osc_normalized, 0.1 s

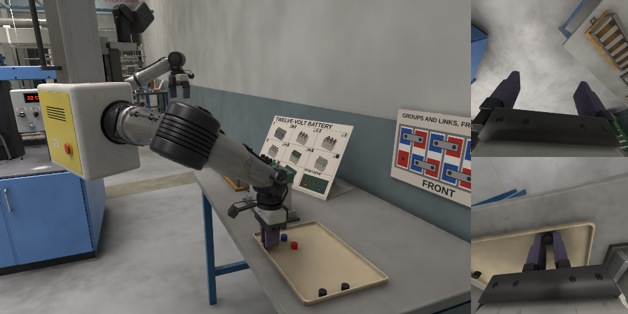R 211 -571 27, 0 -1 -100, 49 87 -1, 16. L 548 232 368, 0 0 -100, 0 -100 0, 94. Base. Camera -394 -1016 477, 70 66 -27, 68 -74 -3

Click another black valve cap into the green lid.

[0.004, 0.001, 0.136, 0.000, 0.000, 0.000, 0.81, 0.000, 0.000, 0.000, 0.000, 0.000, 0.000, -1.00, 0.000, 0.000, 0.000]
